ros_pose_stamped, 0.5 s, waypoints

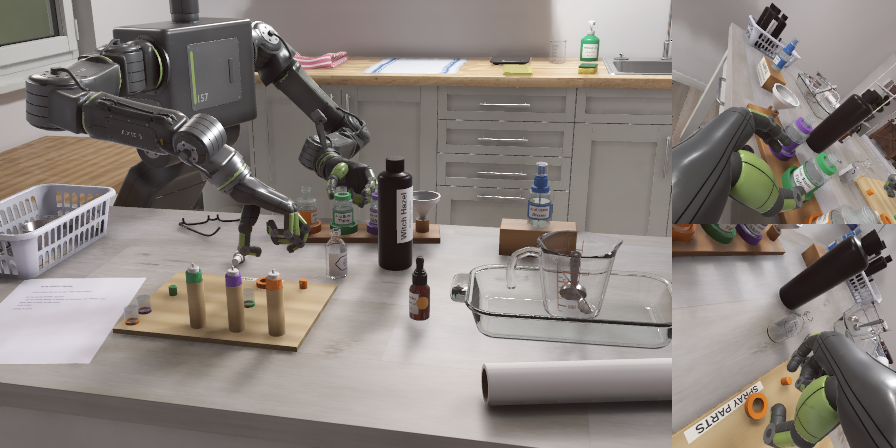R 573 -393 54, 14 -14 -98, 64 77 -1, 25, tips 17 19 106, 16 75 108, 6 44 74, -10 41 66, -21 39 59. L 504 -74 64, 40 -88 -25, -91 -42 0, 50, tips 15 -15 125, 23 -79 126, 6 -79 125, -10 -41 66, -21 -39 60. Base. Camera 1337 -1301 512, -55 77 -32, 82 57 -3
right_pose: {position: {x: 0.5729, y: -0.3928, z: 0.0536}, orientation: {x: 0.336, y: 0.937, z: -0.040, w: 0.090}}
right_gripper: {position: 0.0252}
right_thumb: {thumb_x: 0.0165, thumb_y: 0.0189, thumb_z: 0.1065}
right_index: {index_x: 0.0164, index_y: 0.0746, index_z: 0.1077}
right_middle: {middle_x: 0.0063, middle_y: 0.0436, middle_z: 0.0743}
right_ring: {ring_x: -0.0103, ring_y: 0.0406, ring_z: 0.0658}
right_little: {little_x: -0.0214, little_y: 0.0388, little_z: 0.0594}
left_pose: {position: {x: 0.5041, y: -0.0744, z: 0.0641}, orientation: {x: 0.665, y: -0.427, z: 0.516, w: 0.332}}
left_gripper: {position: 0.0497}
left_thumb: {thumb_x: 0.0154, thumb_y: -0.0146, thumb_z: 0.1246}
left_index: {index_x: 0.0233, index_y: -0.0793, index_z: 0.1258}
left_middle: {middle_x: 0.0064, middle_y: -0.0793, middle_z: 0.1254}
left_ring: {ring_x: -0.0096, ring_y: -0.0407, ring_z: 0.0657}
left_little: {little_x: -0.0214, little_y: -0.0390, little_z: 0.0597}
base: {forward: 0.0000, left: 0.0000, turn_left: 0.000}

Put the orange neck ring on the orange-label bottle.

right_pose: {position: {x: 0.5758, y: -0.4138, z: 0.0344}, orientation: {x: 0.340, y: 0.935, z: -0.040, w: 0.091}}
right_gripper: {position: 0.0255}
right_thumb: {thumb_x: 0.0165, thumb_y: 0.0190, thumb_z: 0.1065}
right_index: {index_x: 0.0161, index_y: 0.0750, index_z: 0.1075}
right_middle: {middle_x: 0.0063, middle_y: 0.0437, middle_z: 0.0736}
right_ring: {ring_x: -0.0104, ring_y: 0.0405, ring_z: 0.0659}
right_little: {little_x: -0.0209, little_y: 0.0388, little_z: 0.0591}
left_pose: {position: {x: 0.5039, y: -0.0745, z: 0.0645}, orientation: {x: 0.664, y: -0.427, z: 0.516, w: 0.332}}
left_gripper: {position: 0.0499}
left_thumb: {thumb_x: 0.0155, thumb_y: -0.0148, thumb_z: 0.1247}
left_index: {index_x: 0.0233, index_y: -0.0790, index_z: 0.1258}
left_middle: {middle_x: 0.0064, middle_y: -0.0779, middle_z: 0.1253}
left_ring: {ring_x: -0.0096, ring_y: -0.0408, ring_z: 0.0658}
left_little: {little_x: -0.0213, little_y: -0.0391, little_z: 0.0591}
base: {forward: 0.0001, left: 0.0000, turn_left: 0.000}
